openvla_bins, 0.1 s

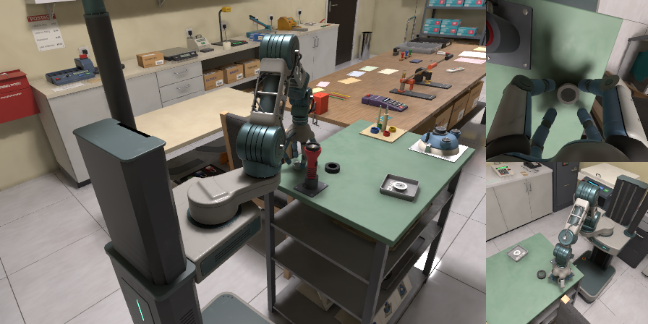R 226 -11 1309, 6 87 49, -16 -48 86, 64, tips 0 -41 158, 41 0 157, 0 42 157, -42 0 158. Base. Camera 690, -6 -87 -49

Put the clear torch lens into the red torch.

128 128 128 128 128 128 102 128 128 128 128 128 128 128 128 128 128 128 128 128 128 128
